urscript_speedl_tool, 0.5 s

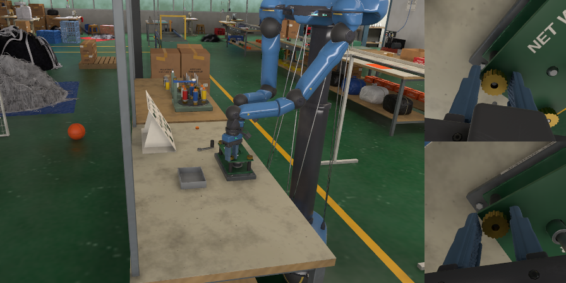R 163 713 1807, 0 100 0, -15 0 -99, 36. L 112 712 1579, 0 100 0, 75 0 66, 36. Base. Camera 1621, 1 37 93, 100 -3 0

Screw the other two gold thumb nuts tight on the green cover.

speedl(in_tool([0.000, 0.001, 0.000, 0.00, 0.00, -2.09]), a=5) # right
rq_move(157) # right
speedl(in_tool([0.000, -0.002, 0.000, 0.00, 0.01, -2.08]), a=5) # left
rq_move(157) # left
set_base([0.000, 0.000, 0.000])
